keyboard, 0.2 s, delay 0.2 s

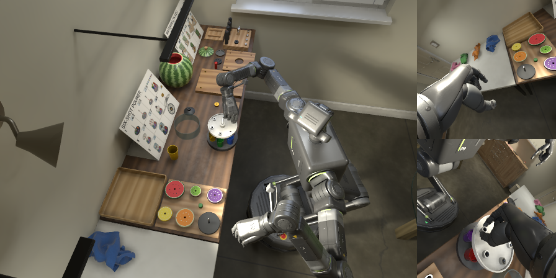R 96 1164 896, 1 100 -6, 24 -6 -97, 4, tips 15 33 124, 16 60 125, 7 45 63, -10 43 56, -22 41 51. L 101 995 261, 0 100 0, 99 0 12, 33, tips 15 -13 125, 15 -80 126, 6 -43 74, -10 -41 66, -22 -39 59. Base. Camera 1314, -2 83 55, 100 3 0

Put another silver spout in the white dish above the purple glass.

R> a1 f4 w1 x4
